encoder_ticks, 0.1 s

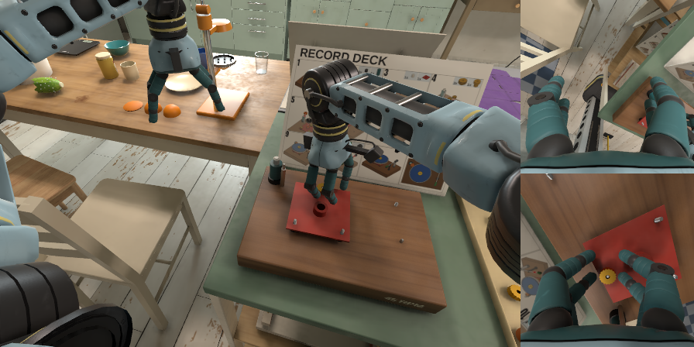R joints 104 -19 -114 41 -65 93 67, 506 66 83, -4 -21 -98, -98 20 -1, 30, tips 19 -23 131, 19 23 131, -19 24 131, -19 -24 131. L joints 126 65 -108 90 -75 105 -20, 468 380 214, -1 0 -100, 71 -70 -1, 112, tips 19 66 131, 19 -66 131, -19 -66 131, -19 66 131. Torso joints 650. Base. Camera 126 39 492, 62 31 -72, 45 -89 0
3231,1837,751,2519,1309,3107,2806,30,19,-23,131,19,23,131,-19,24,131,-19,-24,131,3480,2788,817,3074,1189,3241,1819,112,19,66,131,19,-66,131,-19,-66,131,-19,66,131,650,0,0,2048

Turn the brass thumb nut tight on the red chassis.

3233,1842,753,2528,1306,3103,2787,31,19,-24,131,19,24,131,-19,24,131,-19,-24,131,3480,2788,817,3074,1189,3241,1819,112,19,66,131,19,-66,131,-19,-66,131,-19,66,131,650,0,0,2048
